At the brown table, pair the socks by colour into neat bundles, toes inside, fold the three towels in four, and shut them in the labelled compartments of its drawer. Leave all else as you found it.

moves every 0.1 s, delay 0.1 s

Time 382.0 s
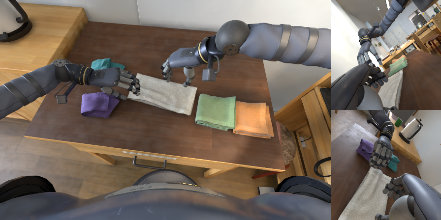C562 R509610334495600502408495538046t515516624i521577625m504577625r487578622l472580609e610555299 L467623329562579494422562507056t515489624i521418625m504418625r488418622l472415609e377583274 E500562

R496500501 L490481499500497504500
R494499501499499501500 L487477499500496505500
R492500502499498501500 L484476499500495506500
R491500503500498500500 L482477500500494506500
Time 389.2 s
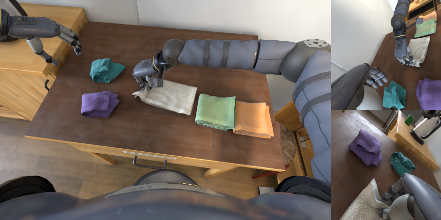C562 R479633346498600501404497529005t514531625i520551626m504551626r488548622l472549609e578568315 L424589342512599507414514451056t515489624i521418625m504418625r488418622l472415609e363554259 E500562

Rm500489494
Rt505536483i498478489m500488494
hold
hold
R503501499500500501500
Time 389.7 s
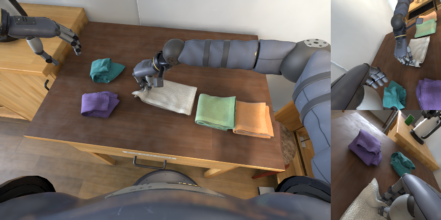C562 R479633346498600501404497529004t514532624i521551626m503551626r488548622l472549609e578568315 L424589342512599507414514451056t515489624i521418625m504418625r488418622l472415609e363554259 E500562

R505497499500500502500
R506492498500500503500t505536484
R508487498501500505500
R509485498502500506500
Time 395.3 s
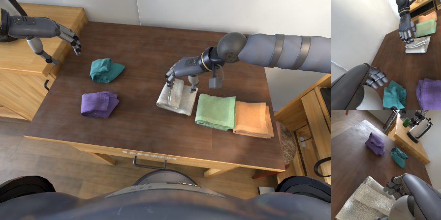C562 R514619335499600500405499530059t515510624i521584625m504584625r488584622l473587609e610556298 L424589342512599507414514451056t515489624i521418625m504418625r488418622l472415609e363554259 E500562

R495491502497500490500
R493493502497500490500
R489495503497500490500
R486496504497500490500
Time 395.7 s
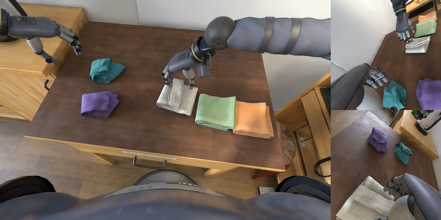C562 R512616335514599495406515529059t515510624i521584625m504584625r488584622l473587609e603550305 L424589342512599507414514451056t515489624i521418625m504418625r488418622l472415609e363554259 E500562

R486498504497500490500
R486501504497500490500
R487505504497500491500
R489508503498499493500
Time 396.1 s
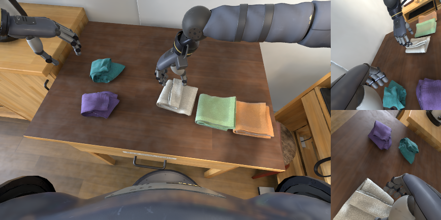C562 R506615337529595490409531528059t515510624i521584625m504584625r488584622l473587609e591547312 L424589342512599507414514451056t515489624i521418625m504418625r488418622l472415609e363554259 E500562

R492507502499499495500
R495505501499500497500
R498503501
Re500498500
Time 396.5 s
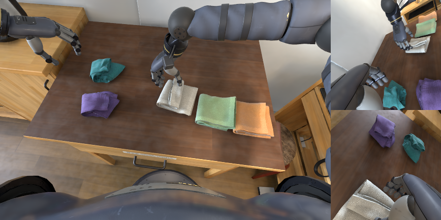C562 R503618338536593488411538527059t515510624i521584625m504584625r488584622l473587609e582547315 L424589342512599507414514451056t515489624i521418625m504418625r488418622l472415609e363554259 E500562

hold
hold
R502503497
R504505495
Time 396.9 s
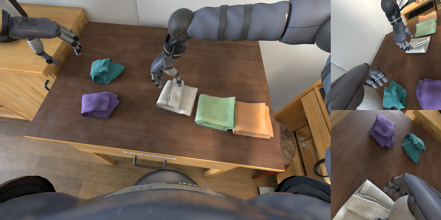C562 R503619338536593488411537527059t515510624i521584625m504584625r488584622l473587609e582547315 L424590342512599507414514451056t515489624i521418625m504418625r488418622l472415609e363554259 E500562

R504506494
R504505494
R505505495
R505506496
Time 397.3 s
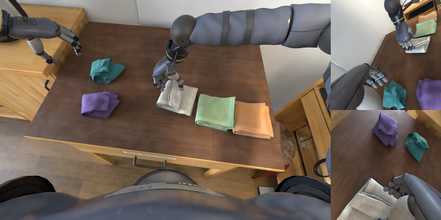C562 R505621335536593488411538527059t515510624i521584625m504584625r488584622l473587609e584548315 L424590342512599507414514451056t515489624i521418625m504418625r488418622l472415609e363554259 E500562

R504507496
R505507496
R505507497
R505506497
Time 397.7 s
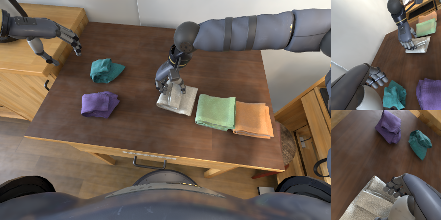C562 R508625334536593488411538527059t515510624i521584625m504584625r488584622l473587609e586550314 L424590342512599507414514451056t515489624i521418625m504418625r488418622l472415609e363554259 E500562

R506504497
R507502497
R508501497
R509500497
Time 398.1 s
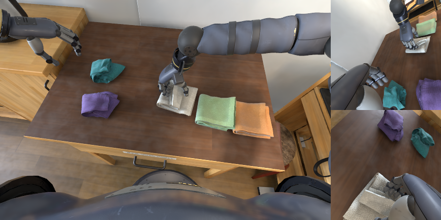C562 R510626332536593488411538527060t515510624i521584625m504584625r488584622l473587609e588551313 L424590342512599507414514451056t515489624i521418625m504418625r488418622l472415609e363554259 E500562

R509500498e507496497
R509499498
R508497497
R507496497
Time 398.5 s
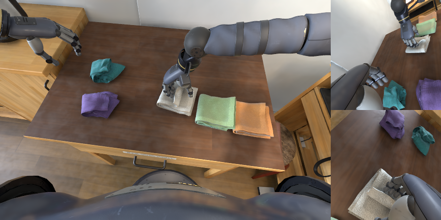C562 R514626331536593488411537527060t515510624i521584625m504584625r488584622l473587609e592549311 L424590342512599507414514451056t515489624i521418625m504418625r488418622l472415609e363554259 E500562

R507495498
R506495499
R504496499
hold
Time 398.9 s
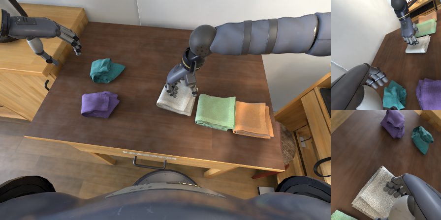C562 R517624331536593489411537527060t515510624i521584625m504584625r488584622l473587609e595548310 L424590342512599507414514451056t515489624i521418625m504418625r488418622l472415609e363554259 E500562

R500500500
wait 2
Lt500506501i500492500m500497500r500499500
Lt499521499i500476495m500484498r500491499l500496499
Lt499535492i500468491m500469493r500479497l500488496
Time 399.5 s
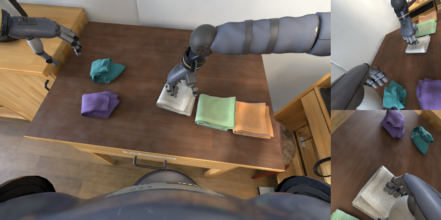C562 R517624330536593488411538527060t515510624i521584625m504584625r488584622l473587609e595548310 L424590342512599507414514451059t515490625i521415625m504417625r488417622l472415609e363554259 E500562

Lt500536485i500465484m500462486r500462488l498471486
Lt500526485i500478488m500469485r500464485l498469481
Lt498513489i500487491r500476487
Lt501504495r500489493l500491491
